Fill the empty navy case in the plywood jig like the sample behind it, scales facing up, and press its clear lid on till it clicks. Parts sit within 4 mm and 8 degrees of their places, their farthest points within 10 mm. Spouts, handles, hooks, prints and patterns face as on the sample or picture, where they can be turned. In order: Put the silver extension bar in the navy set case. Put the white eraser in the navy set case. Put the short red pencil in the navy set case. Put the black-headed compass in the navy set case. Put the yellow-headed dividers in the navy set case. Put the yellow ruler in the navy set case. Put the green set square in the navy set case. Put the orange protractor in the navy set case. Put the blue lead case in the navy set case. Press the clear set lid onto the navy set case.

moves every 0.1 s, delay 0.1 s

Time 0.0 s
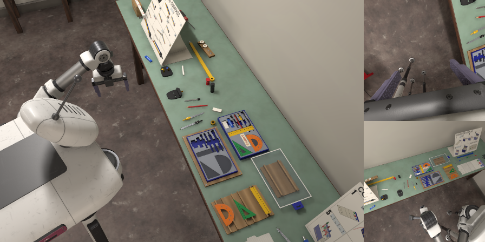C551 R425777508505600508598494519110e355763461

hold
R500498500
R500493500e500493500
R500486500e500485500
R500479500e500479500
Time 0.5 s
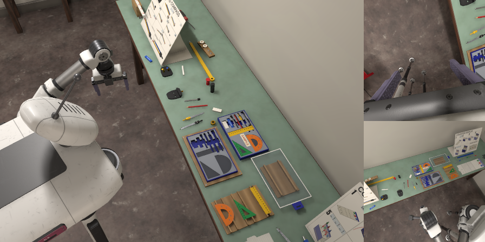C551 R425775508505600508598494519110e356762461

R500475500e501477500
R500475500e501477500
R500478500e500479500
R500478500e500479500
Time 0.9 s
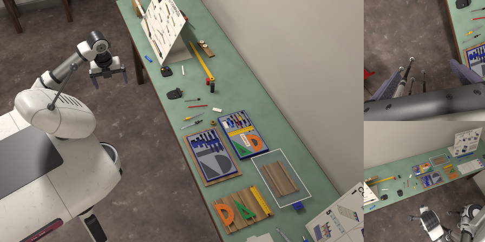C551 R425765508505600508598494519110e356753461

R500480500e500480500
R500481500e500480500
R500480500e500480500
R500480500e500480500
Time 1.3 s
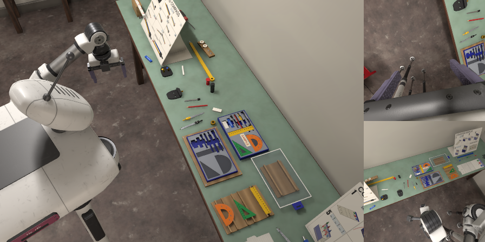C551 R425756508505600508598494519110e356744461

R500481500e500480500
R500481500e499480500
R500481500e499480500
R500485500e498483500
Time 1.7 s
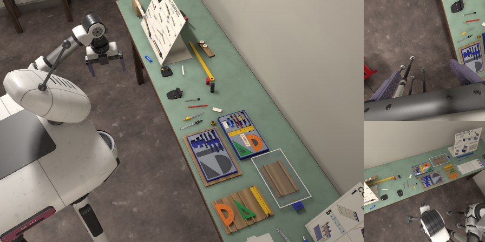C551 R425747508505600508598494519110e356735461

R500492500e498491500
Re499498500
hold
R500499500
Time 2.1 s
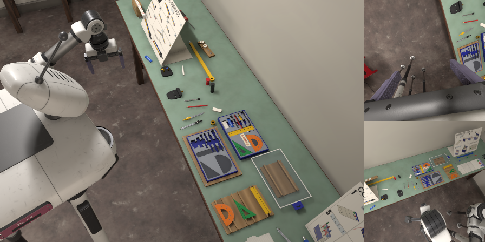C551 R425744508505600508598494519110e355731461

hold
R500499500500500500460
R502502502501501500460e500498499
R504505504501503500460e500496498
R509511508503506501500e502493498
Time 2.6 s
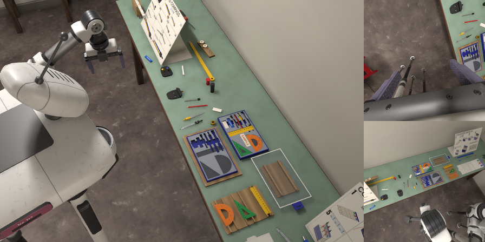C551 R426745508505600508598494519110e356730461

R515517513505510502500e503498503
R520523517507513502460
R523527520508515502460
R525529522508516501460
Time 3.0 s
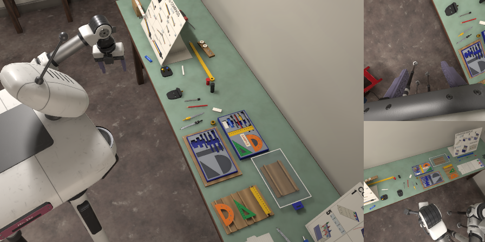C551 R431751513504599514600495505066e357730463

R525529522508516501473
R526530522509517500500
R527530522509517499500
R527529521509517498500
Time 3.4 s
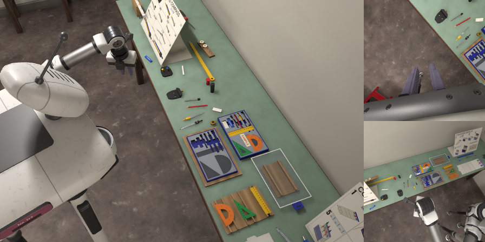C551 R442764522507597525598498480024e361737471

R527529520508516497500
R527529520508516496500
R528529520508517496500
R528529519507517496500
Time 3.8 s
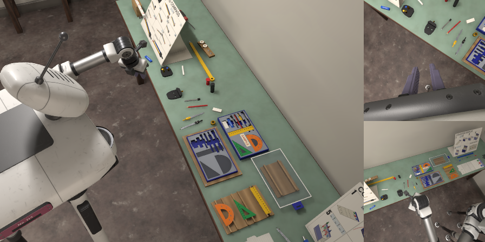C551 R454777531517593533590499457024e363747477

R529529519507516495500
R529529519507516494500
R529529518507517494500
R529529518506517494500
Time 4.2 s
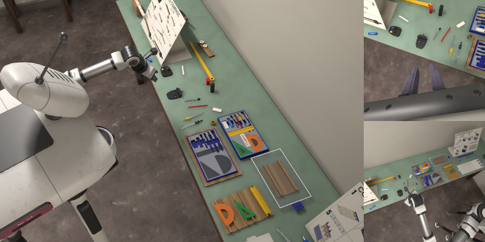C551 R466789540532588536577499436024e367759482

R530529517506516493500
R530529518505516493500
R530529517505517492500
R530529516504517492500
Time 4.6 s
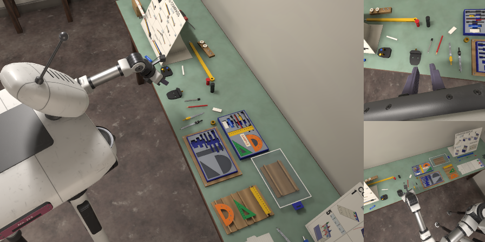C551 R479802547548581533558499419024e372772486

R531529516504516492500
R531529516504516492500
R531529515503516492500
R529527514503515492500
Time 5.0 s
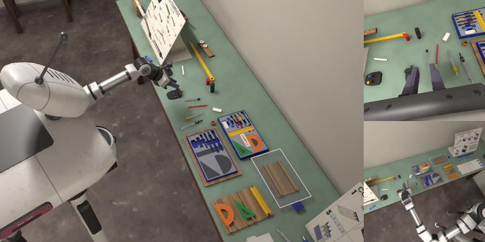C551 R492815554564573524536499407024e381785489

R526524513503514493500
R520519510502511495500
R513512506502507496500
R506506503
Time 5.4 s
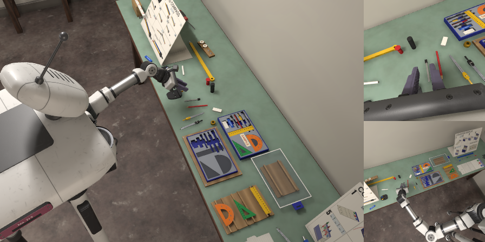C551 R504825559574566512516499401024e393795491

R502501501500501499500
hold
R500500500
hold
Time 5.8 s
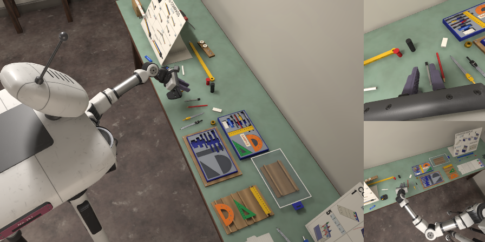C551 R505827560576564510513499401024e395796491

R500504500
R501510500
R503520499500499500500
R505530499
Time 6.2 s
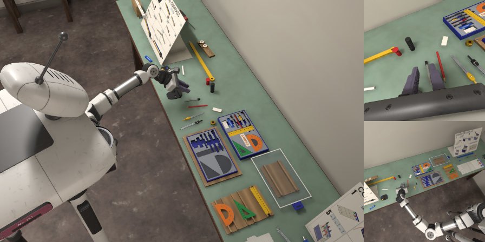C551 R505829560576564510514500401024e395797491

R505531499500499500500
R503523500
R500512500
R500505500
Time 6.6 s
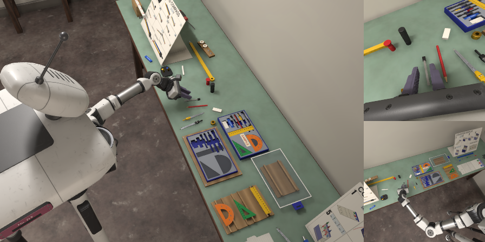C551 R507841560576564511515500401024e397802490

hold
R500500500
hold
R501502500
R504506501501499501500
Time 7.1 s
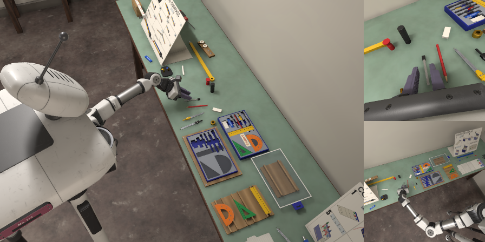C551 R507841560576564511515500401024e398803489

R506510501
R506512501
R505512500
R503510500
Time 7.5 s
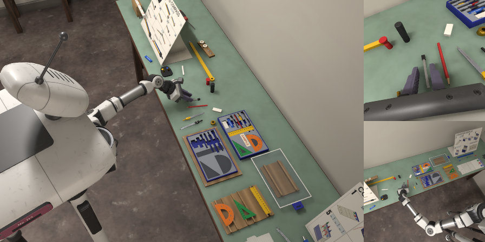C551 R509846560575565512516501401024e400804490

R500506501
hold
R500501500
R500500499500500500482
R500500500
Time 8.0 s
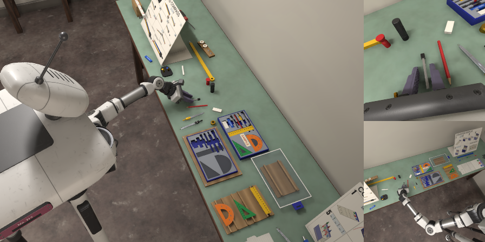C551 R510848560575565512516501401024e401805489

hold
R500500500
hold
hold
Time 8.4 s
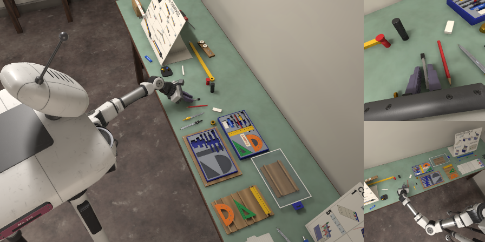C551 R510848560575565512516501401009e401805489

hold
hold
R500494500
R500486500
R500473499500499500500
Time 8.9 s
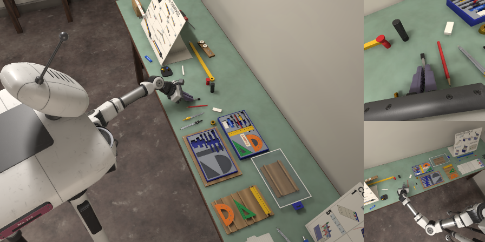C551 R510846560575565512516501401005e401805489

R501464496500497500500
R503462489500491500500
R504468482499486500500e481486499
R505481478499483501500e483493496
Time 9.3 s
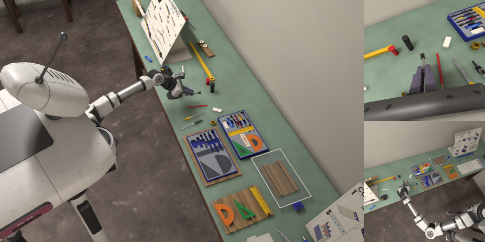C551 R511832557574565519525501403005e396799491

R505492476500481501500e489501495
R506497475500481500500
R505498476499481499500
R505499477499481500500
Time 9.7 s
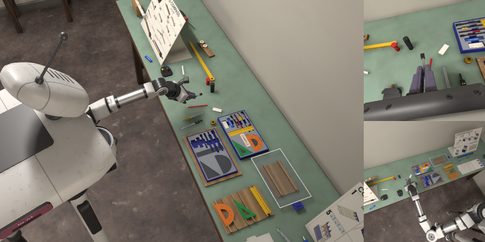C551 R513828547566565538549501413005e391798489

R505498477500481500500
R505498477500481500500
R505499477500480500500
R505499476500480501500
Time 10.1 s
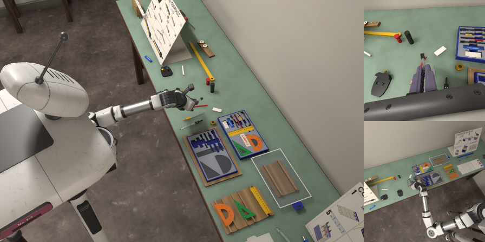C551 R515827537553565554572500430005e395806486

R505499476500481501500
R505500476500481500500e527502507
R504501476500481500500e527488514
R504500476500481501500e530478519
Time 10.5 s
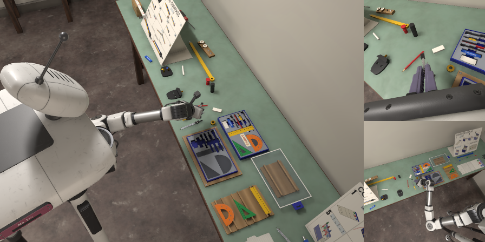C551 R517827526536565567588500453005e406811487

R504501476500481501500e534477518
R504502476500481500500e539479514
R504502476499481500500e540480511
R504502476499481501500e542484507
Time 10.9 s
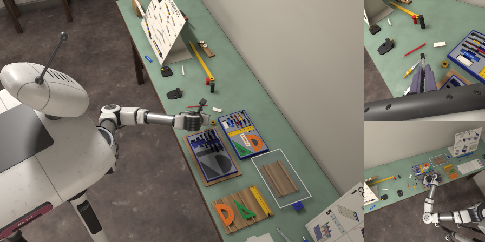C551 R519827516516565574598500479005e420802494

R505502475499481501500e542484505
R505502474500482500500e545459510
R504502475500481500500e550435511
R503501476500480501500e551434504
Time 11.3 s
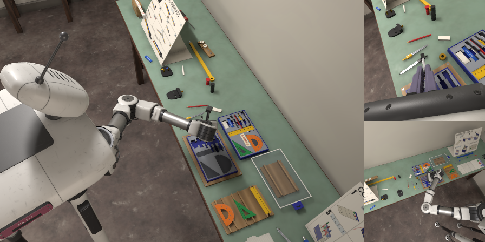C551 R521829505495566575600500506005e438791498

R503504476499481501500e549449494
R504513479499484500500e538476490
R503522484499488500500e526498490
R501523491499493500500e515506493
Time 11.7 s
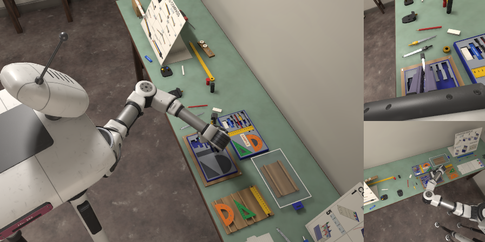C551 R522832495476566571595501531005e458770497

R500517497e508502496
R500509499e502501499
R500503500500500500500e500500500
hold
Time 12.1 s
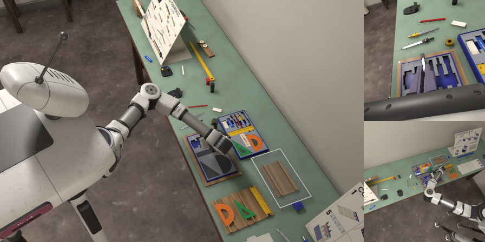C551 R523838494473566570594501535005e463771495

hold
R500504497500500499500e503497499
R500508495e505497498
R500511494500501499500e507497497
